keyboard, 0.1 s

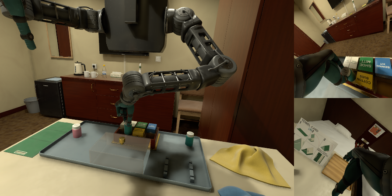R -278 -8 294, 0 100 0, -20 0 -98, 96, tips 15 -12 123, 21 106 124, 4 106 125, -13 107 122. L -78 297 588, 2 100 3, 50 2 -86, 12, tips 15 -29 124, 16 -67 125, 6 -45 63, -10 -43 56. Camera 1204, 1 30 96, 100 -4 0

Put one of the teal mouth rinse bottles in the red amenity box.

L> d1 f2 x12
